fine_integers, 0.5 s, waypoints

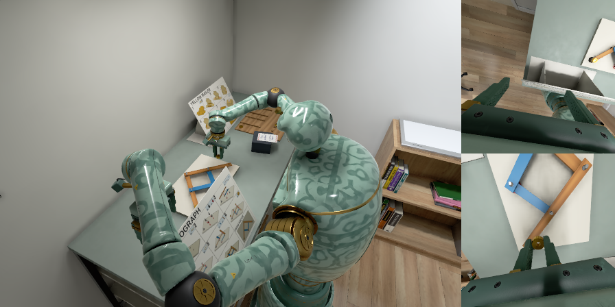R 535 -231 124, 0 0 -100, 100 4 0, 22. L 417 342 345, 0 0 -100, 0 -100 0, 110. Base. Camera 63 645 937, 33 -71 -63, -90 -43 1
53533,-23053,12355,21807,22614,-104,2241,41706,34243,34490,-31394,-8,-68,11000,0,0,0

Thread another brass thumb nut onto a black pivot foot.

56561,-8362,12355,11544,29187,23,0,41710,34283,34472,-31421,1,-29,11000,-12,-88,0
